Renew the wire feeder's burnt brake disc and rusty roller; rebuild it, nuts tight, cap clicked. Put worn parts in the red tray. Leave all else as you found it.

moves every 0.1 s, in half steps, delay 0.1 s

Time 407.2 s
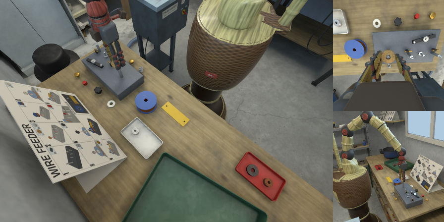C564 R450629373501600500428501570043e515479395

R504532502
R504544502
R502556500
R502564500
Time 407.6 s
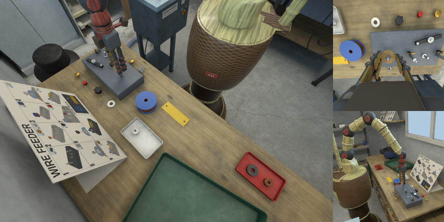C564 R450637373501600500428501570043e511483393

R502562500500500502500
R504548502
R502530502
R502510500
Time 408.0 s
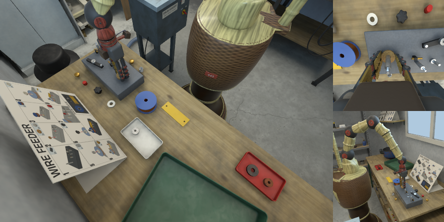C564 R450649373500600500428500570043e505491391

hold
hold
R502496500
hold
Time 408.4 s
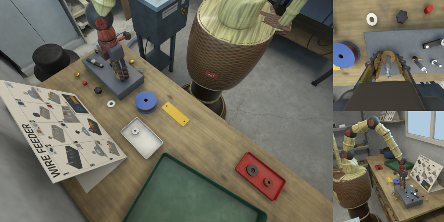C564 R450650373500600499428500570043e504492391

hold
hold
R502498502500500500514
hold
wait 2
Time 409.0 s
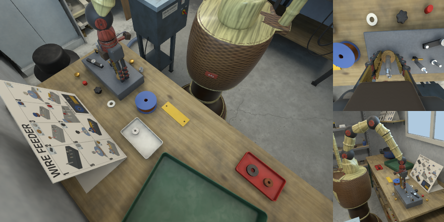C564 R450650373500600500428500570043e504492391

hold
hold
hold
hold
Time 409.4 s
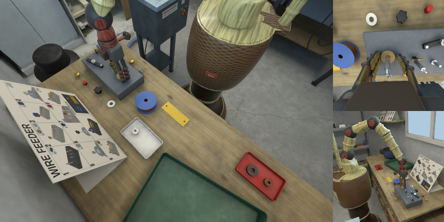C564 R449650373500600500428500570057e504492391

hold
R502496500
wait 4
R504494500
hold
hold
hold
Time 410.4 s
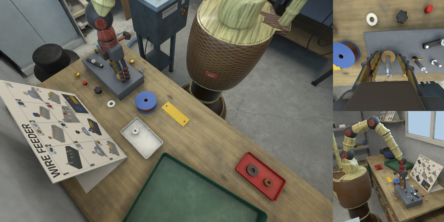C564 R450649373500600500428500570057e504492391

R502480500
R504458500
R502428500
R504410502
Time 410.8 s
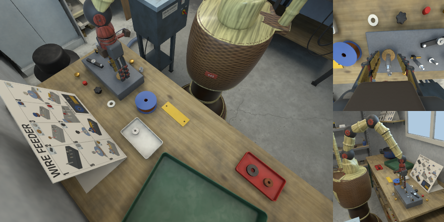C564 R450645373500600500428500570057e506490391

R502400502
R504402498500500500483
R508416481
R517438458
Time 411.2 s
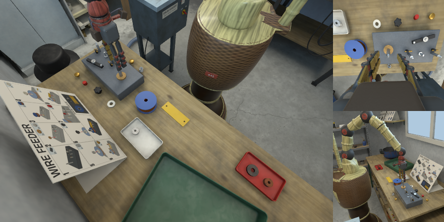C564 R450626372499600499428500570057e515479395

R525472420
R535504391
R542532378
R542546376
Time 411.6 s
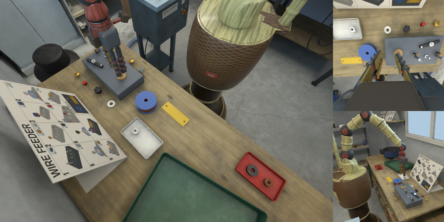C564 R454621359500600500428500570040e520476389

R544558380
R542564382
R541570386
R539574388
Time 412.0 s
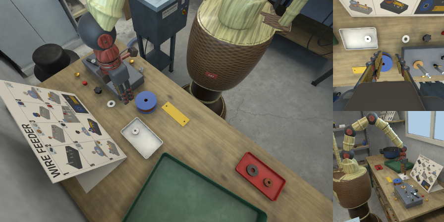C564 R463634331500600501428499570040e519484374

R536576395
R533574409
R523564438
R512550465
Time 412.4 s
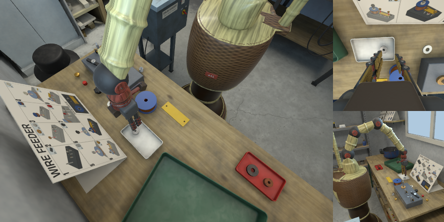C564 R469648313500600501428499570040e517497358

R505528489
hold
hold
hold
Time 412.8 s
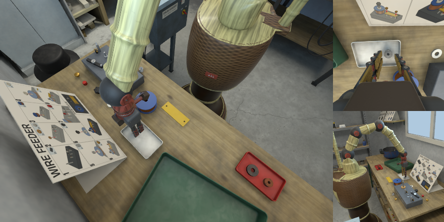C564 R470655308500600500428500570040e516502354

hold
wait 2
R500496500
hold
hold
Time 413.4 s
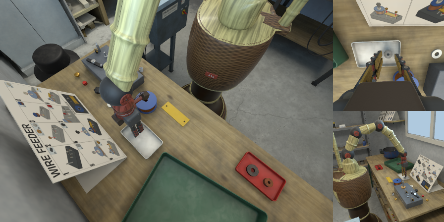C564 R470655308500600500428500570040e516502354

hold
R502512500
R504526500
R504536502
R502532502500500500485
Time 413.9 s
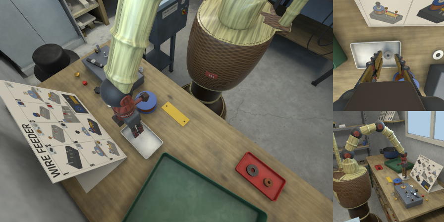C564 R470658308500600500428500570040e515504353

R502518502
R502504500
hold
hold
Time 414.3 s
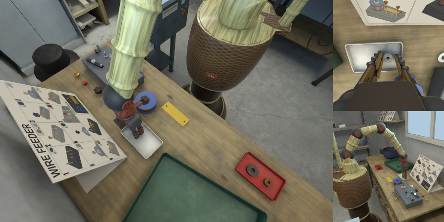C564 R470663308500600500428500570035e514508352

hold
hold
R502498502500500500494
hold
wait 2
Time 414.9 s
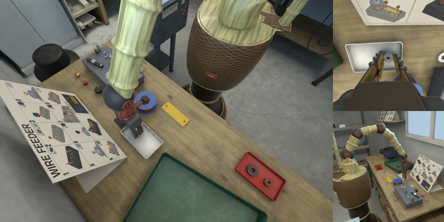C564 R470663308500600500428500570030e514508352

hold
hold
hold
R502478500
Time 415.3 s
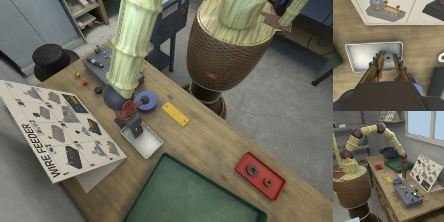C564 R470663308500600500428500570029e514508352

R502456504
R492428519
R483414544
R467410573
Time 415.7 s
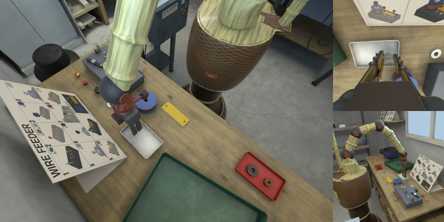C564 R469654310500600500428500569029e515502354

R457416598
R449426613
R446432617
R446436617
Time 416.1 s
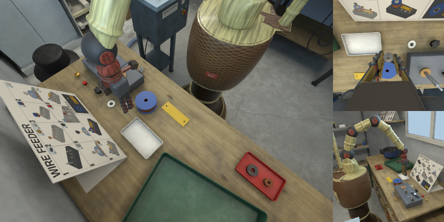C564 R460638330500600499428501570029e516490369

R446438619
R446440621
R445444625
R443452626
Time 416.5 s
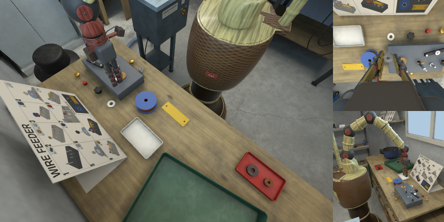C564 R451628350500600499428501570029e515482384

R443460628
R441470628
R443482630
R443504628
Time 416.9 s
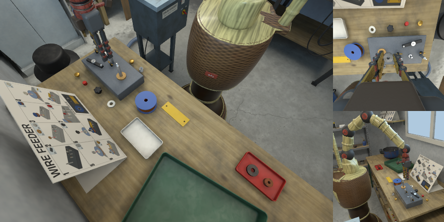C564 R438620378500600499428501569029e513479397

R446528623
R456562600
R468584571
R485582539504500502500
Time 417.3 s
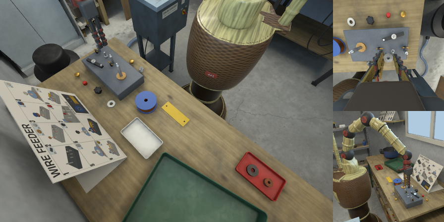C564 R428628400501600499428502570029e504484407

R494560517
R501528506
R504508502
hold
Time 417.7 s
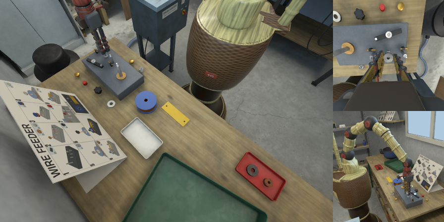C564 R426639404500600500428500570029e497492409

hold
hold
R502500500
R502504500
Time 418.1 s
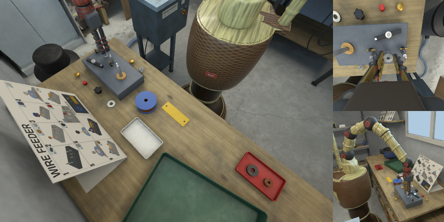C564 R426639404500600500428500570029e497492409

R502508500
R502508500
R502508500
R502508500
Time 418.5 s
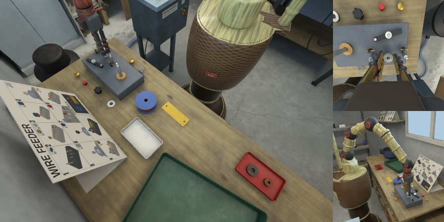C564 R426641404500600500428500570029e496493409

R502508500
R502508500
R502508500
R502508502
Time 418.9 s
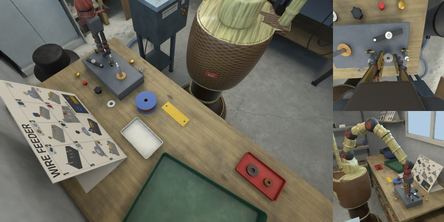C564 R426643404500600500428500570029e495495409

R502508502
R502508502
R502508500
R502508500
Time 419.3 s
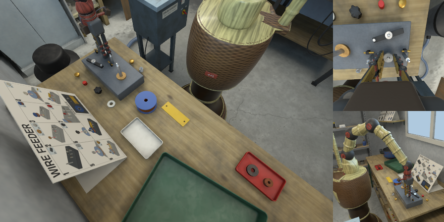C564 R426646404500600500428500570029e494497409

R502506500
hold
hold
R502500502500500500513
hold
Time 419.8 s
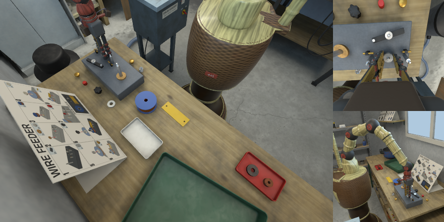C564 R426647404500600500428500570029e493498409

hold
hold
hold
R504496500
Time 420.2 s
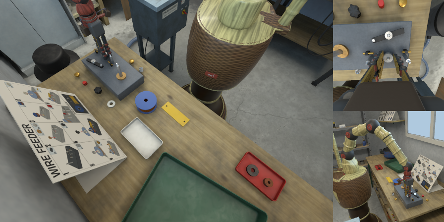C564 R426648404500600500428500570033e493498409

hold
hold
hold
hold
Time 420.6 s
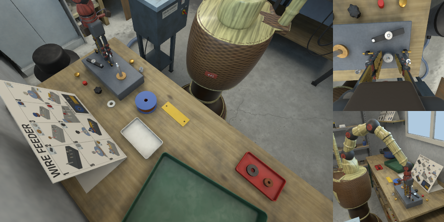C564 R426647404500600500428500570042e493498409

R502478500
R504454500500500500540
R507422495500500502540
R518406486500500500540
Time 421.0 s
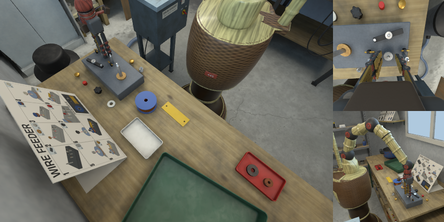C564 R426642404500600500428500570042e495495409

R539404460500500500540
R562416435500500500540
R580438415500500498540
R585456405500500498540
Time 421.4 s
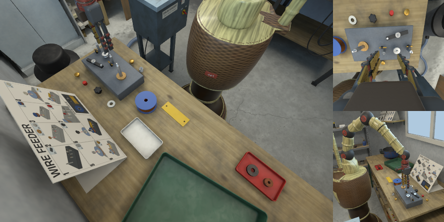C564 R435625394499600500428499570062e507483406

R590478402498500498540
R592490400498500498536
R594502400498500498500
R594512400
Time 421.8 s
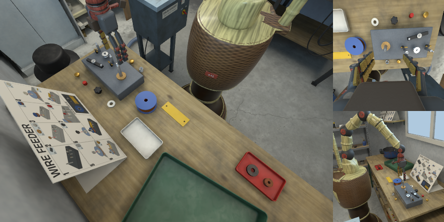C564 R452621374499600501428499570097e519475397

R592526402
R590540404
R583560411
R574576420
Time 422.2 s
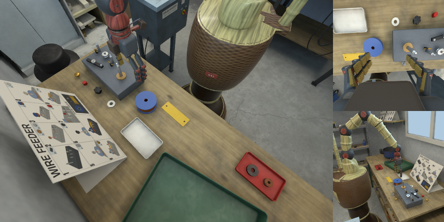C564 R468626357499600501428499570111e526475387

R557592440
R541598458
R523584478
R511560491
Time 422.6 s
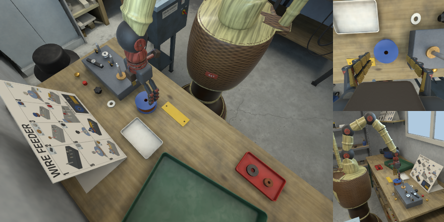C564 R480646344500600501428499570111e523484375

R504530498
hold
hold
hold
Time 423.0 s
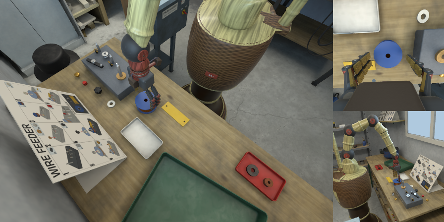C564 R480652343500600501428500570111e519489372

hold
R502510500
R502520498
R502528500
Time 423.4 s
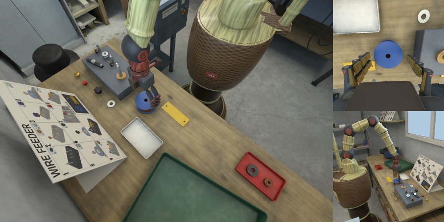C564 R481653343500600500428500570111e519490372

R500526498498500502477
R502518502
R504506502500500500500
hold
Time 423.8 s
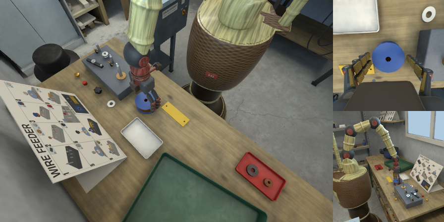C564 R480658343500600500428500570109e516494370

R502496500
hold
hold
hold
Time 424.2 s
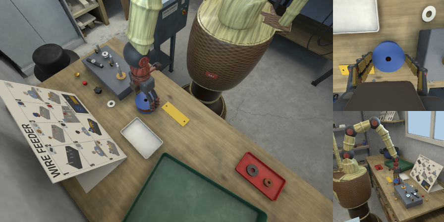C564 R480658343500600500428500570098e516494370

hold
hold
R502478500
R502456502
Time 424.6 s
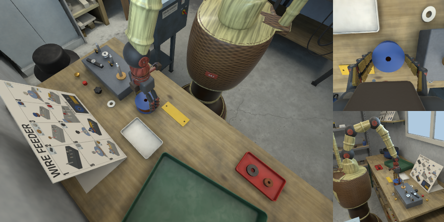C564 R480658343500600500428500570098e516494370

R495420506
R488390515
R472372529
R459370542
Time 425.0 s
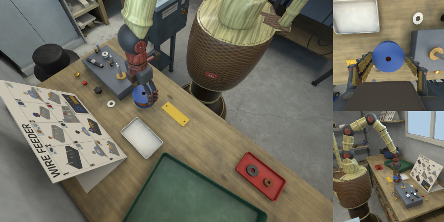C564 R479642345500600500428500570097e522485375

R445382556
R432392565
R423408576
R416424581
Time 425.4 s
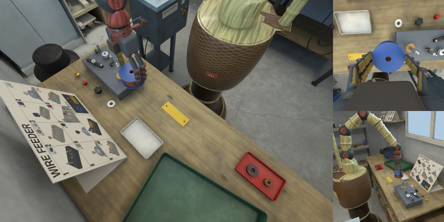C564 R467621356501600499428501570097e528473388

R420454579
R429482570502500502500
R452512549
R475526527
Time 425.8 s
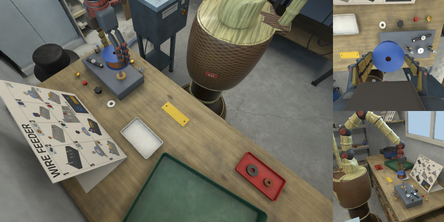C564 R452614371501600499428501570097e524472396

R495520509
R502504502
R502492500
hold
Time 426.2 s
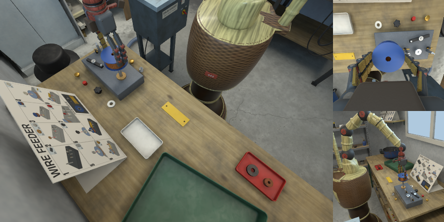C564 R450619372500600500428500570097e520474396

hold
R500504502
R502514500
R504522500
